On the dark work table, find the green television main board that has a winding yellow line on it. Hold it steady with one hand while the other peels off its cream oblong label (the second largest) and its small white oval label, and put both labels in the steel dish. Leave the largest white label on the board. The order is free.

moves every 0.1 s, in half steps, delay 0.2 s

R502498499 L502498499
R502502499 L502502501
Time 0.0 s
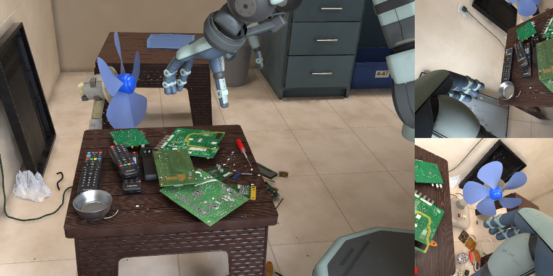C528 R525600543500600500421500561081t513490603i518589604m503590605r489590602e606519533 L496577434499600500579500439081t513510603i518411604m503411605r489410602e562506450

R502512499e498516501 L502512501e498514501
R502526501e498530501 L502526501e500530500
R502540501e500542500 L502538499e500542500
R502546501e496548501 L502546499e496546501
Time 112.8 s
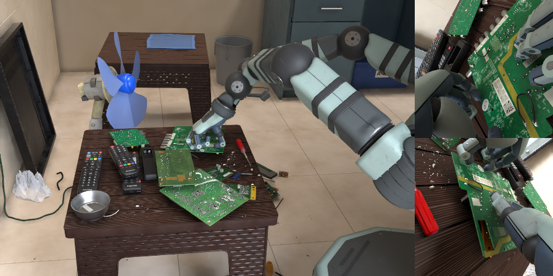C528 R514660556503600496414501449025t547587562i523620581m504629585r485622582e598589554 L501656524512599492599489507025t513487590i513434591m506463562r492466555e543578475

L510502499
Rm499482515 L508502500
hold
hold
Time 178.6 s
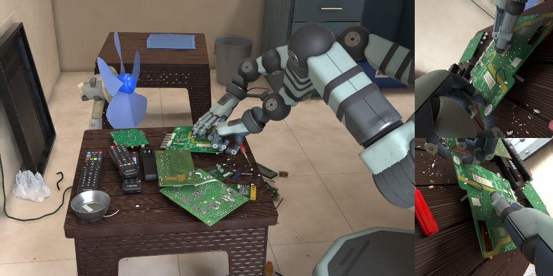C528 R513661556503600496414500449024t547587562i522619582m503629585r485621582e597589554 L511657524477597500595522479007t515475591i515446592m505464562r492466556e550568474

L506502498
hold
Rm500481517 L502502499
hold
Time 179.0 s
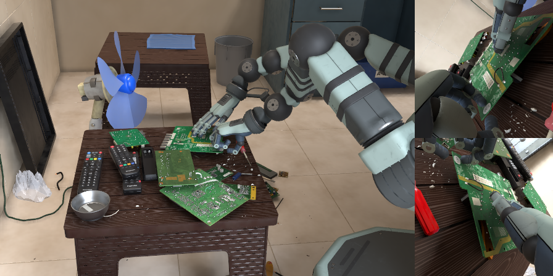C528 R513661556503600496414500449025t547587562i523620581m504629585r485622582e597589554 L512657524477597500595522479008t515475591i515446592m505464562r492466556e550568474

Rm500480517
hold
Rr501500500 L498502499i500501500
Ri500499502 L496502499
L494502500
Rm500479517 L494502500i500501500
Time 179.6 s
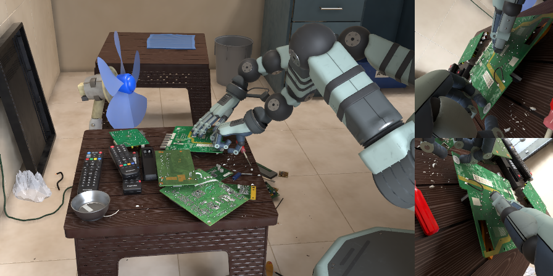C528 R513661556503600496414500449025t547587562i523620581m504629585r485622582e598589554 L512657524477597500595522479007t515475591i515446592m505464562r492466556e550568474

hold
hold
Rm500479517 L498500501i500499501
hold
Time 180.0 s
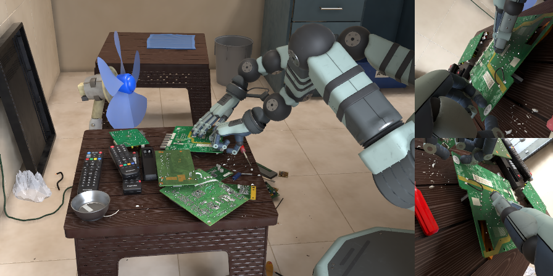C528 R513661556502600496414500449025t547587562i523620582m504629585r486622582e597589554 L511657524477597500595522479006t515475591i515447591m505464562r492466556e550568474

Ri500500501 Lt500499500i500501501
Lt500496500i500503500
Ri500498502 Lt500496498i500504498r500500499
Ri499496504m500479518 Lt501490495i502509495m500500498r500500498
Ri500500499 Lt502486492i503513492m500500497r500500497
Lt501489495i502510495
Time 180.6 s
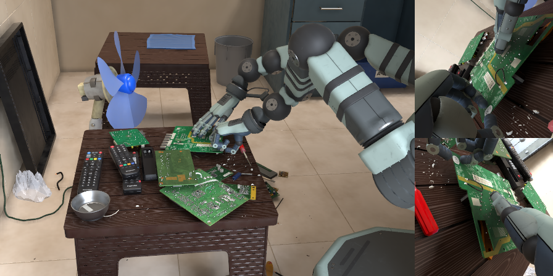C528 R513661556502600496414500449024t547587562i522619583m504629585r486622582e597589554 L511657524477597500595522479001t515471590i515451590m505464562r492466555e550568474

Ri501501498 Lt501494498i501505499m500500497r500500498
Ri501501498m500480516 Lt500498500i500501501r500500498
Ri501501497 Lt500500501i500499502m500500497r500500498
Ri501501497m500480516 Lt500501501i499498502r500500498
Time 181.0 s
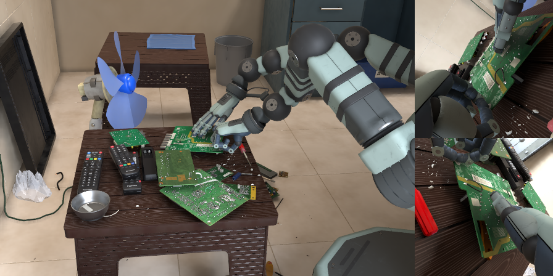C528 R513660556502600496414500449024t547587562i522619583m504629586r486622582e598589554 L511657524477597500595522479000t515466588i517456588m505464558r492466552e550568474

Ri501501497 Lt500502501i499497502m500500498r500499498
Ri500501497 Lt499503501m500499500
Ri500501496 L499500498i499498501m500499501r500499501
L499498498m500500503r500500502
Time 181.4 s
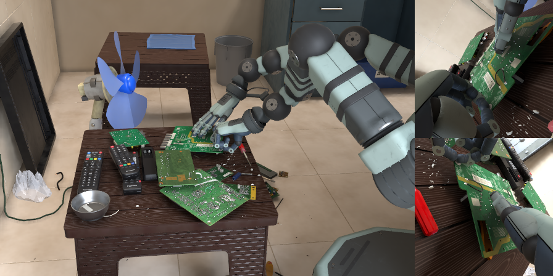C528 R513661556502600496414500449025t547587562i523620582m504629585r486622582e597589554 L511656524477597500595522479000t515466589i516454590m505464556r492466550e550568474

Rm500480517 L500496500t500502501i500498501m500500503r500501503
Ri500499501 L498494501m500500503r500501503
Ri500500502 L498492501t500502501m500500504r500501504
Rm500479518 L498494499m500501503
